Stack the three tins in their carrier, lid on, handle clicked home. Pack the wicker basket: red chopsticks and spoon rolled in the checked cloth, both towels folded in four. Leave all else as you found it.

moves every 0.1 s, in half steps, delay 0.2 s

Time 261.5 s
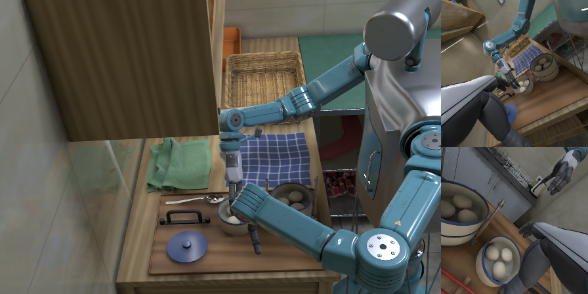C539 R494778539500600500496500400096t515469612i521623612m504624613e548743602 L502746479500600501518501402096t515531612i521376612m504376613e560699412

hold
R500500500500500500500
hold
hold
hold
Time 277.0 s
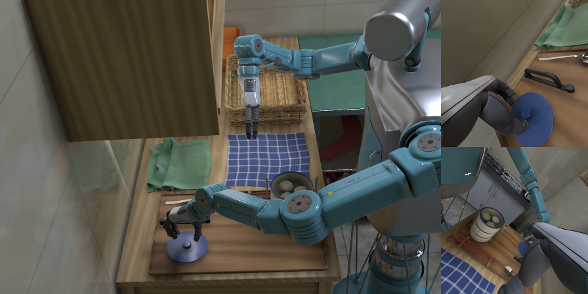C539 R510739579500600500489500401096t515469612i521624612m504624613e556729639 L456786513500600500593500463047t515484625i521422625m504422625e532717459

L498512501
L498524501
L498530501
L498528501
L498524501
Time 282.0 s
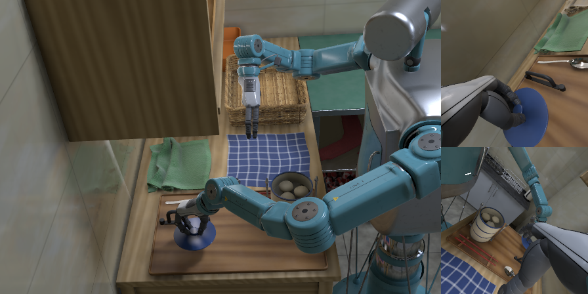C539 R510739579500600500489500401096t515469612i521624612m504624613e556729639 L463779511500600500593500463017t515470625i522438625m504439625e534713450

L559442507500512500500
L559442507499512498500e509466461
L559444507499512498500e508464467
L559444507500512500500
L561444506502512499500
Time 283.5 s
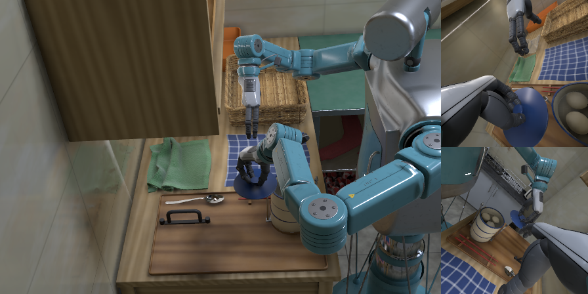C539 R510739579500600500489500401096t515469612i521624612m504624613e556729639 L511745526500600500573501431017t515470625i522438625m504439625e537697436

L563502526499514498500
L563500526500512500500e488498518
L561500523500512500500e489496523
L543506516
L524514510
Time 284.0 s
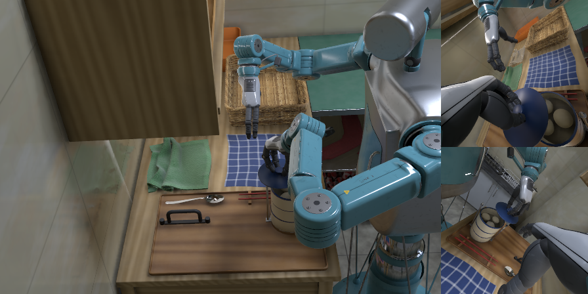C539 R510739579500600500489500401096t515469612i521624612m504624613e556729639 L528745533499600500564500423017t515470625i522438625m504439625e534697442

L515518507
L514518505502502499500
L510518503
L503520500
L500520500
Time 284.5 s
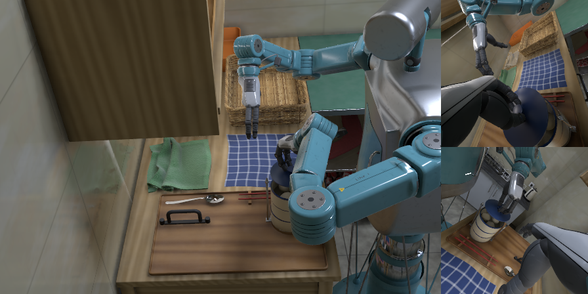C539 R510739579500600500489500401096t515469612i521624612m504624613e556729639 L534749535500600500562500421017t515470625i522438625m504439625e533701444

L499522498
L500522500
L500518500
L500510500
hold
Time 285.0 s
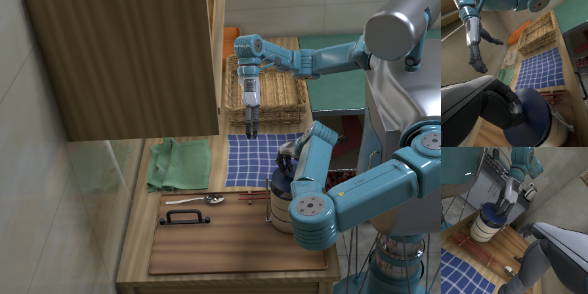C539 R510739579500600500489500401096t515469612i521624612m504624613e556729639 L534755535500600501562500421017t515470625i522438625m504439625e534705444

hold
L500500500
hold
hold
L498504501
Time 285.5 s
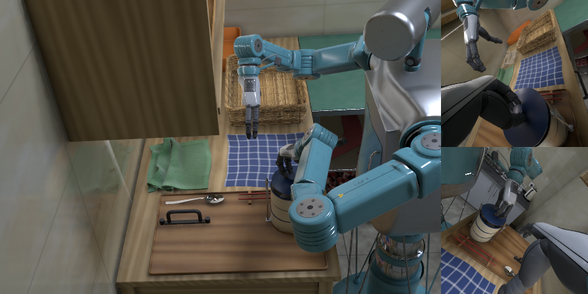C539 R510739579500600500489500401096t515469612i521624612m504624613e556729639 L534755535500600500562500421017t515470625i522438625m504439625e534705443

L498510501
L498512501
L498510501
L501510502
L501510502
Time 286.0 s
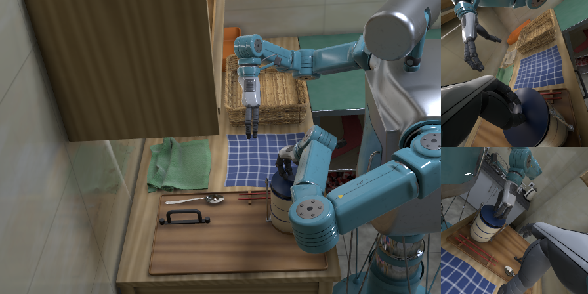C539 R510739579500600500489500401096t515469612i521624612m504624613e556729639 L534757536500600500562500421017t515470625i522438625m504439625e534707444

L500508500
L500506500
L500504500
L500502500
hold
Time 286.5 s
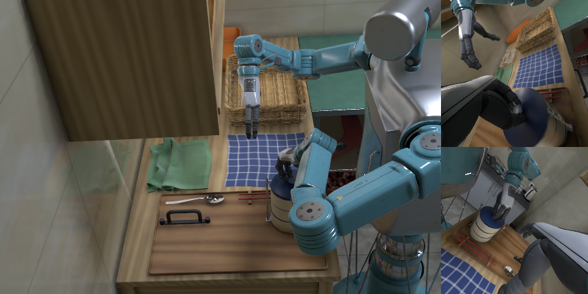C539 R510739579500600500489500401096t515469612i521624612m504624613e556729639 L534760536500600500562500421017t515470625i522438625m504439625e535708444

hold
hold
L500502500
L500504500
L500504500
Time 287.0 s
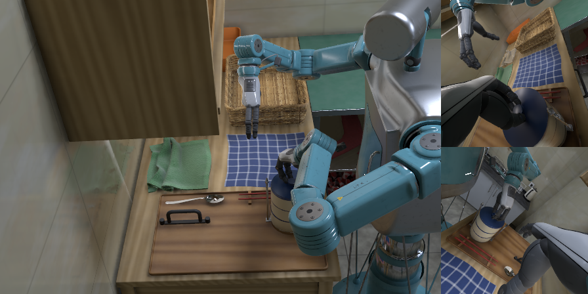C539 R510739579500600500489500401096t515469612i521624612m504624613e556729639 L534760536500600500562500421017t515470625i522438625m504439625e535708444

hold
hold
L500506500
L500510500
hold
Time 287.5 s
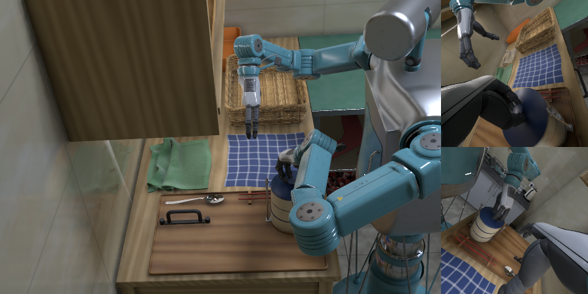C539 R510739579500600500489500401096t515469612i521624612m504624613e556729639 L534760536500600500562500421017t515470625i522438625m504439625e535709444

hold
hold
hold
hold
L500506497t502489497i499507498m501504498
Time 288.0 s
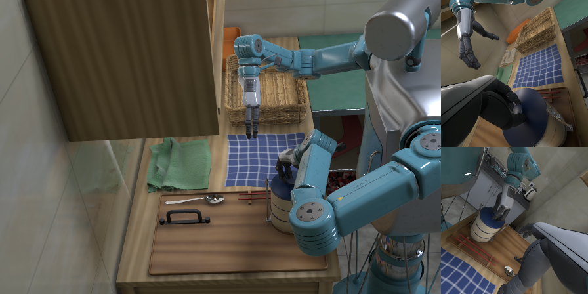C539 R510739579500600500489500401096t515469612i521624612m504624613e556729639 L534760536500600500562500421017t515470624i522438625m504439625e535709444

L500504497t500501500i500501500m500501500
L500502500i500499500m500499500
Lt500502500i500499500m500498500e498494504
Lt500502500i500498500m500498500
Lt500503500i500497500m500497500
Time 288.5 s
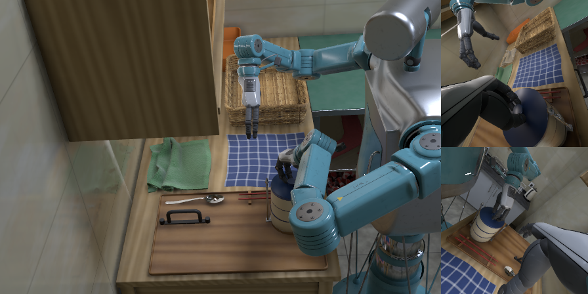C539 R510739579500600500489500401096t515469612i521624612m504624613e556729639 L534760536500600500562500421020t515472625i522436626m504437626e534708444

Lt500508500i500491500m500491500
L500498497t500512500i499489500m500489500
L499478496t500513500
L499454496t500506500
L501442494t500499500i500499500
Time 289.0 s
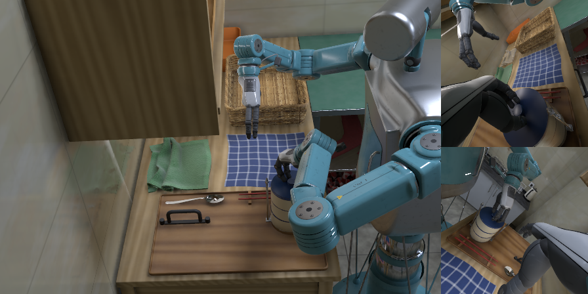C539 R510739579500600500489500401096t515469612i521624612m504624613e556729639 L534760535500600500562500421039t515481624i522427626m504427626e534707444

L499444491t500499500i500498500m500498500
L485456466500508500500t500505500i500493500m500492500
L472470441498518501500t500511500i500488500m500487500
L466478429500524500500t500516500i500484500m500484500
L466478429500524500500t500518500i500483500m500483500
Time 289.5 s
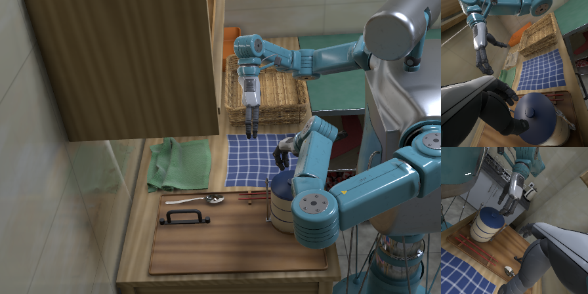C539 R510739579500600499489499401096t515469612i521624612m504624613e556729639 L532747530500600500559500419051t515486624i521420626m504420626e538698435

L466478429500524500500t500518499i500483499m500482500
L466478429500524500500t500513498i500488498m501487499
L466478429500524500500
L466478429499524498500e542486462
L466478429497524500500m500499500
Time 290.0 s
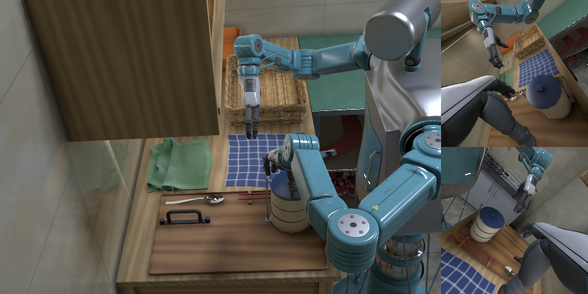C539 R510739579500600499489499401096t515469612i521624612m504624613e556729639 L523741511500600501540501408096t515511623i521396625m504395625e552694417

L467478430498524501500
L467478430500524500500
L469480433500522500500
L481488457500516500500
hold
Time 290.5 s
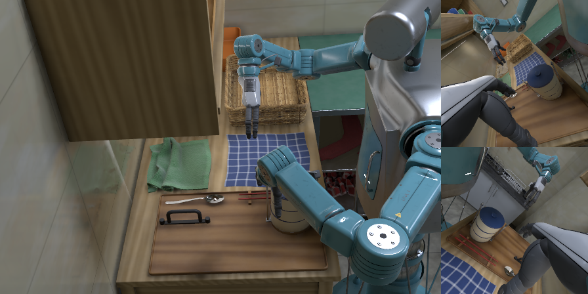C539 R510739579500600500489500401096t515469612i521624612m504624613e556729639 L514735492500600501519501402096t515512623i521399626m504394625e560693411

hold
hold
hold
hold
hold
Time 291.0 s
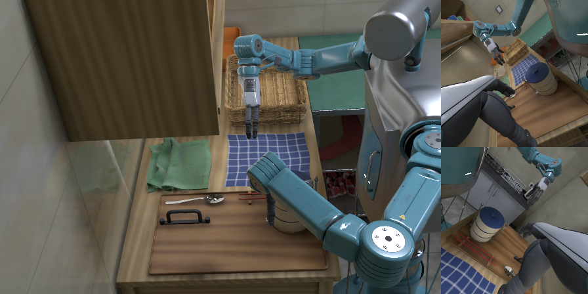C539 R510739579500600500489500401096t515469612i521624612m504624613e556729639 L512734489500600501514501401096t515512623i521399626m504394625e560693411

Rt500502501i500498502m500499501
Rt500507505i500493506m500495504
Rt501512508i500486510m500489508
Rt501515509i500484510m500485510
Rt501512507m500487508
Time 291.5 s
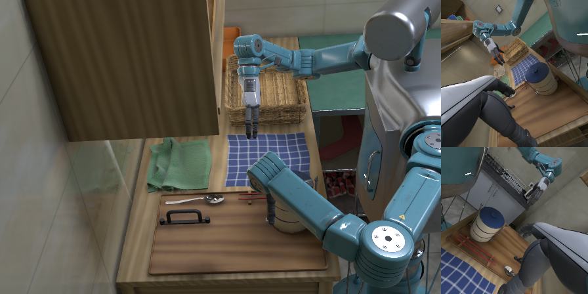C539 R510739579500600500489500401096t515473615i521620616m504621616e556729639 L512734489500600501514501401096t515512623i521399626m504394625e560693411

hold
Rt499504502
hold
hold
R501500502 L498500501 B500500501
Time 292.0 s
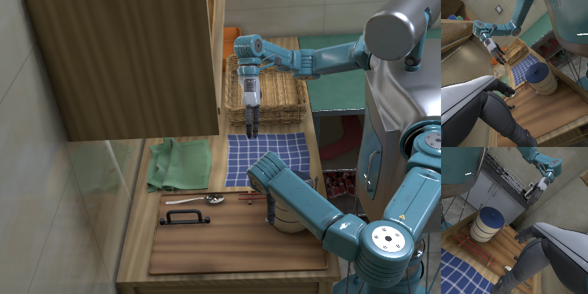C539 R510739579500600500489500401096t516487623i521606624m504607625e556729639 L512734489500600501514501401096t515512623i521399626m504394625e560693411

R501500504500502500500 L496500505 B500500503
R503500508 L496500508498502501500 B500500505
R507500513500504500500 L495500511498504501500 B500500507
R507500517500504500500 L493500515500504500500 B500500510
R508500519500506500500 L491500519500504500500 B500500512
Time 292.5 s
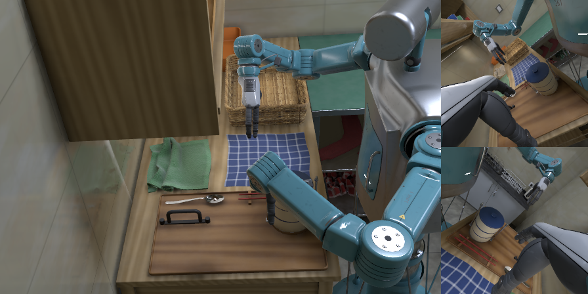C539 R510739579500600500489500401096t515488623i521606624m504607625e556729640 L512734489500600500514500401096t515512623i521399626m504394625e560693412

R509500520500506500500 L490500521500506500500 B500500514
R510500525500506500500 L491500526500506500500 B500500516
R511500528500508500500 L490500528500506500500 B500500518
R512500530502508499500 L488500529500508500500e472494523 B500500519
R514500531502508499500 L487500532500510500500 B500500520
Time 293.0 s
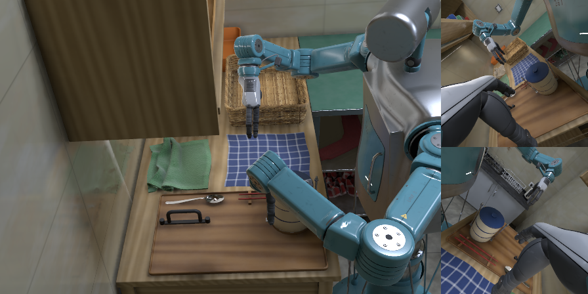C539 R510739579500600500489499401096t515488623i521606624m504607625e555729641 L512734489500600500515500401096t515512623i521399626m504394625e561693413

R515500533500508500500 L486500532500510500500 B500500521
R515500535500510500500 L487500533500508500500 B500500522
R515500535500510500500 L487500535500508500500 B500500523
R517500536500510500500e533498528 L486500537500510500500 B500500523
R516500537500508500500 L485500537500510500500 B500500523
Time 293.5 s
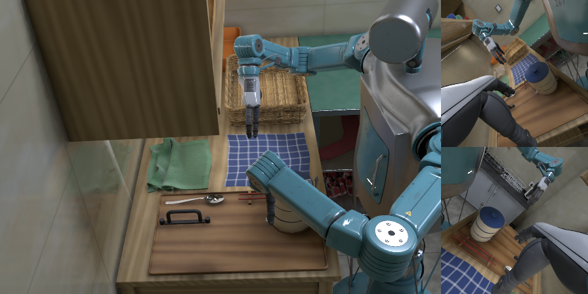C539 R510739579500600500488500401096t515488623i521606624m504607625e554728644 L512734489500600500515500401096t515512623i521398626m504394625e563693415

R516500537500508500500 L486500536500510500500 B500500523
R514500535500510500500 L486500535501510502500 B500500523
R515500533500510500500 L487500534501510502500 B500500522
R514500533500508500500 L488500533500508500500e474494526 B500500522
R515500531500508500500 L487500531500508500500e476492525 B500500521
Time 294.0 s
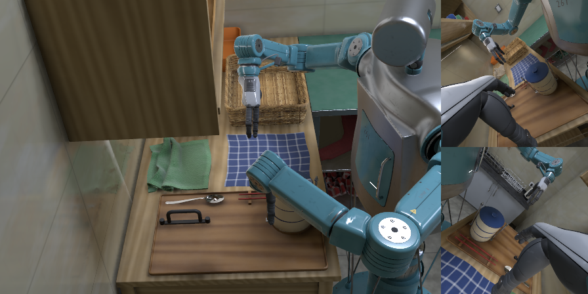C539 R510739579500600500488500401096t515488623i521606624m504607625e553726646 L512734489500600500514500401096t515512623i521398626m504394625e565693417

R513500529499508498500 L487500528500508500500 B500500519
R512500528500508500500 L489500528500506500500 B500500517
R511500526502506499500 L490500525500506500500 B500500516
R510500522500506500500 L492500522500506500500 B500500514
R508500518500504500500 L493500517500504500500 B500500512
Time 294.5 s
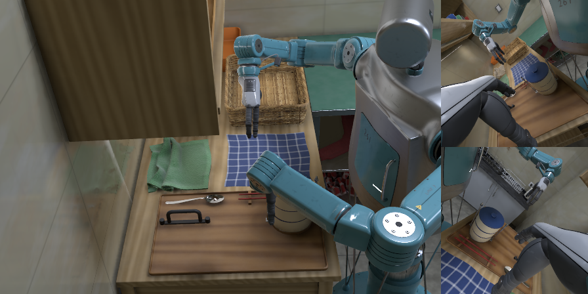C539 R510739579499600500488500401096t515488623i521606624m504607625e554722648 L512734489500600500515500401096t515512623i521398626m504394625e567692419

R507500515500504500500 L494500514500504500500 B500500510
R503500511 L495500512 B500500508
R503500510500502500500 L496500509500502500500 B500500505
L497500505 B500500503
hold
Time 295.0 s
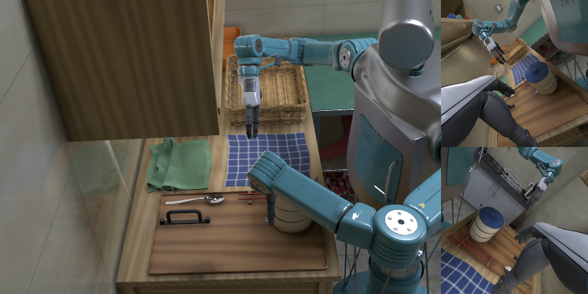C539 R510739579500600500489500401096t515488623i521606624m504607625e554722648 L512734489500600500515500401096t515512623i521398625m504394625e568693421

hold
hold
hold
hold
hold
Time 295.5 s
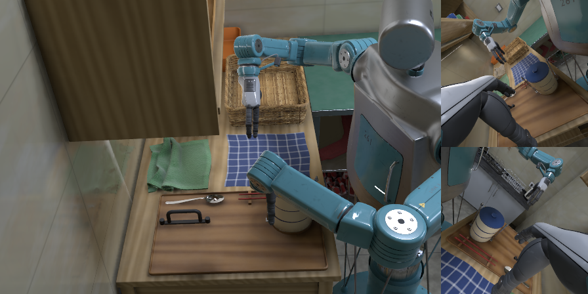C539 R510739579500600500489500401096t515488623i521606624m504607625e554722648 L512734489500600500515500401096t515512623i521398625m504394625e568693421

hold
hold
hold
hold
hold
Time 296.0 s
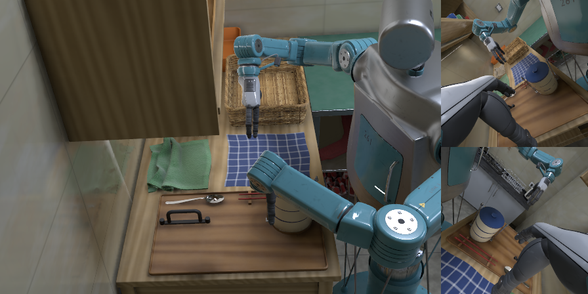C539 R510739579500600500489500401096t515488623i521606624m504607625e554722648 L512734489500600500515500401096t515512623i521398625m504394625e568693421

hold
hold
hold
hold
hold
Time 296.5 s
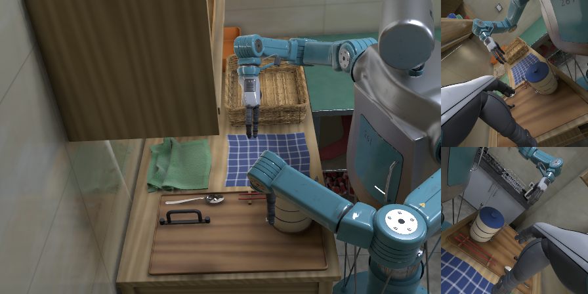C539 R510739579500600500489500401096t515488623i521606624m504607625e554722648 L512734489500600500515500401096t515512623i521398625m504394625e568693421

hold
hold
hold
hold
hold
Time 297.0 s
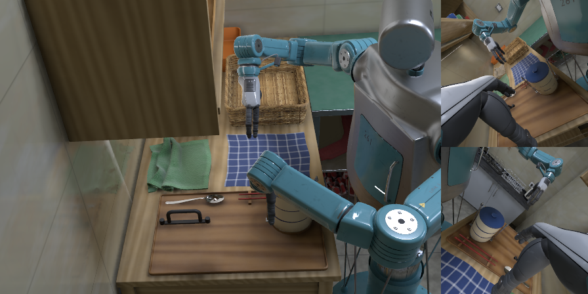C539 R510739579500600500489500401096t515488623i521606624m504607625e554722648 L512734489500600500515500401096t515512623i521398625m504394625e568693421

hold
hold
hold
hold
hold
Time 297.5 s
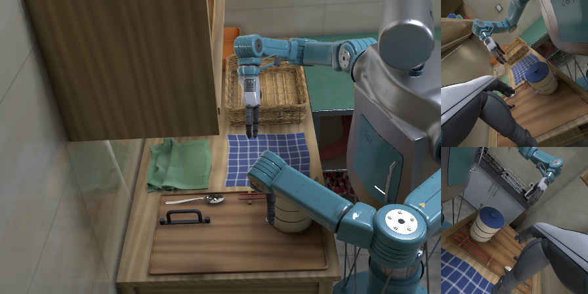C539 R510739579500600500489500401096t515488623i521606624m504607625e554722648 L512734489500600500515500401096t515512623i521398625m504394625e568693421

hold
hold
R477512484t500506501i500498500m500498500
R453524467500498500500t500511501i500493501m500493500
R441528460t500515501i500488501m500488500
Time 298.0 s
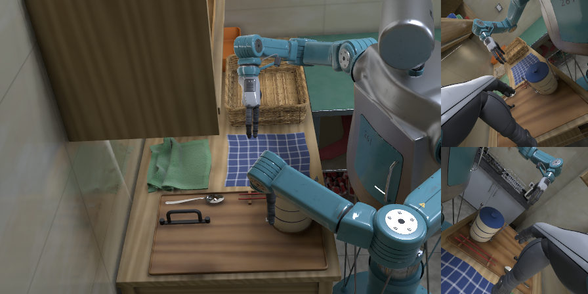C539 R509739578500600500489500401096t515488623i521606624m504607625e552722648 L512734489500600500515500401096t515512623i521398625m504394625e568693421

R441528459500496500500t500513500i500486501m500488500
R443528458t500505500i500487500m500488500
R443528458t500505500i500495500m500494500
R443528460501498502500i500496500m500495500
R443528460t500505500m500499500
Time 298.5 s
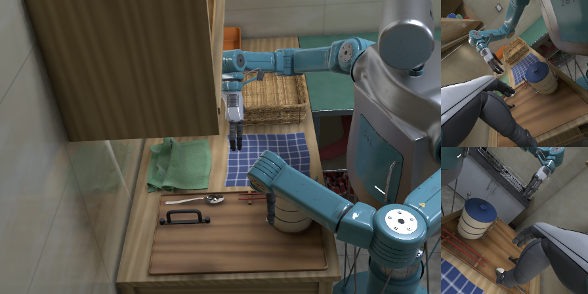C539 R494747568500600500492500400069t515505624i521588625m504591625e539728635 L512734489500600500515500401096t515512623i521397625m504394625e568693421

R443528460500498500500t500514500i500491500m500496500
R444530462500498500500t500503500i500497500m500496500
R449532467501498502500t500503500i500496500m500490500
R456532469499498502500t500501500i500496500m500495500
R459534472i500496500m500495500
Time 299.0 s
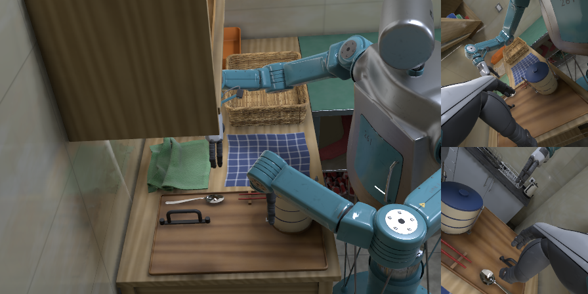C539 R479754557501600500494501400054t515514625i521582626m504585625e529731620 L512734489500600500515500401096t515512623i521397625m504394625e568693421

R459536472501498502500t500505500i500496500m500499500
R459534472t501515498i500490499m500494499
R461534472t500502500i500498500m500499500
R461536472t500496500i500502500m500499500
R459534472500498500500
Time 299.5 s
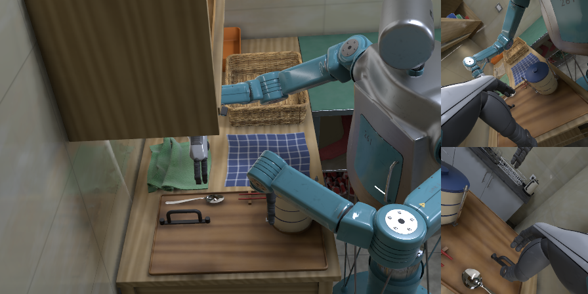C539 R468764550500600501495501400037t516523624i521573625m504577625e524731608 L512734489500600500515500401096t515512623i521397625m504394625e568693421

R459534472i500503500
R459534472
R459536472501498502500
R461532473
R477520484
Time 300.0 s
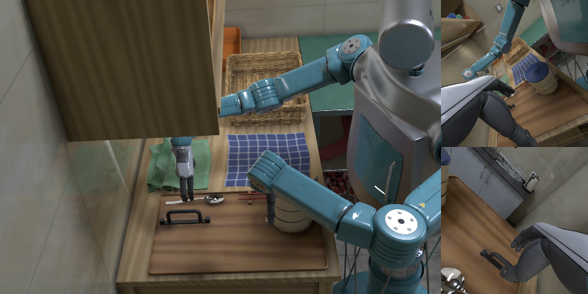C539 R457773542501600500497500400046t515516624i521577625m504577625e518727592 L512734489500600500515500401096t515512623i521397625m504394625e568693421

hold
R499502502
hold
hold
hold
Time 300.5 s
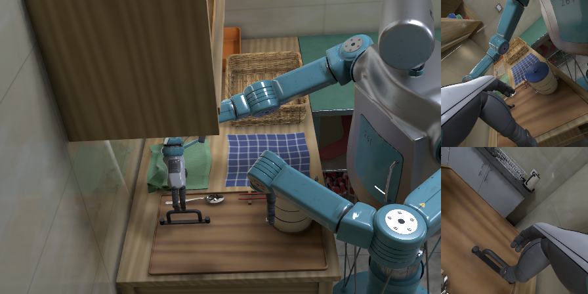C539 R453777539500600500497500400046t515516624i521577625m504577625e516724587 L512734489500600500515500401096t515512623i521397625m504394625e568693421

hold
hold
hold
hold
hold
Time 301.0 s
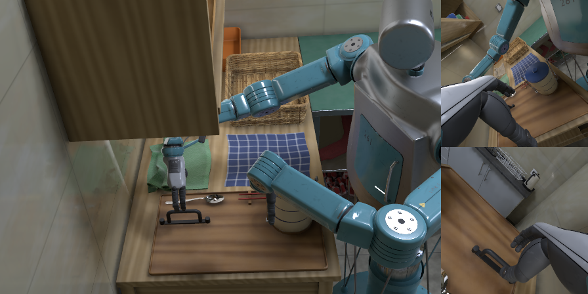C539 R453777539500600501497501400046t515516624i521577625m504577625e516724587 L512734489500600500515500401096t515512623i521396625m504394625e568693421

hold
hold
hold
hold
hold
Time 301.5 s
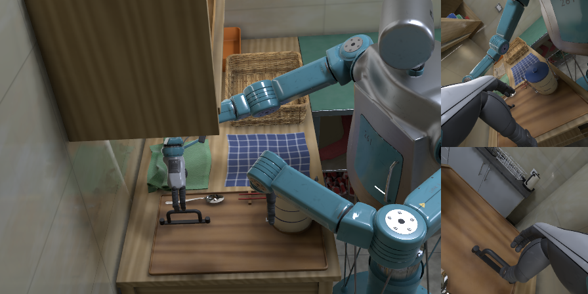C539 R453777539500600501497501400046t515516624i521577625m504577625e516724587 L512734489500600500515500401096t515512623i521396625m504394625e568693421

hold
hold
hold
hold
hold
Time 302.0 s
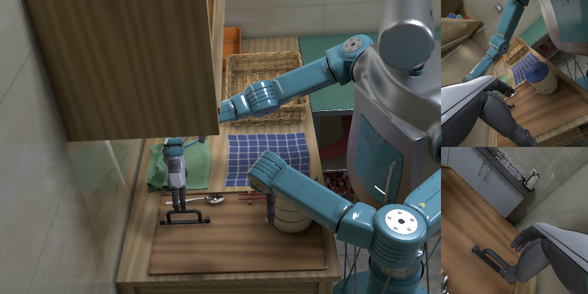C539 R453777539500600501497501400046t515516624i521577625m504577625e516724587 L512734489500600500515500401096t515512623i521396625m504394625e568693421

hold
hold
hold
hold
hold
